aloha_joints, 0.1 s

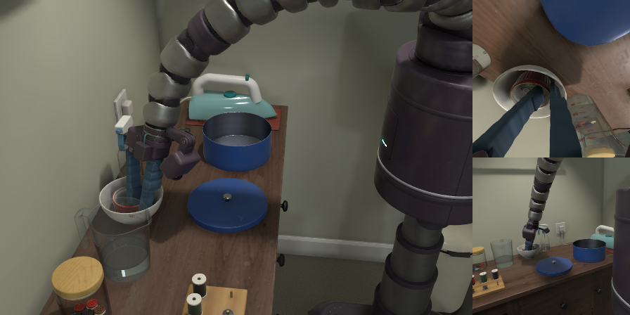R joints -43 29 24 11 19 13 -77, 696 181 47, 20 24 -95, -84 54 -5, 18. Torso joints 363. Camera 369 1045 778, 10 -83 -55, -99 -12 0
[-0.743, 0.500, 0.421, 0.188, 0.325, 0.235, -1.339, 0.15, 0.363]

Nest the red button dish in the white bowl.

[-0.744, 0.499, 0.422, 0.189, 0.323, 0.234, -1.339, 0.21, 0.363]
